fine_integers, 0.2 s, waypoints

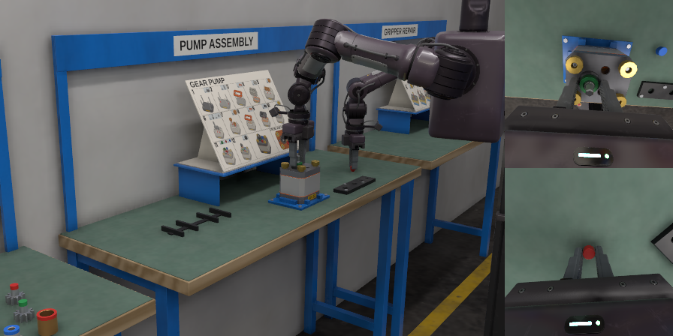R 491 -414 875, 0 0 -100, -56 83 0, 20. L 533 20 982, 1 0 -100, -19 -98 0, 36. Base. Camera -177 1721 1444, 44 -86 -26, -89 -46 1
49068,-41383,87505,9267,-29977,-54,1978,53326,2043,98223,-31272,2920,-96,3629,0,0,0

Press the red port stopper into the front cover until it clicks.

49054,-41397,87528,9272,-29976,-55,804,53323,2048,98222,-31273,2904,-101,3629,4,-4,-2
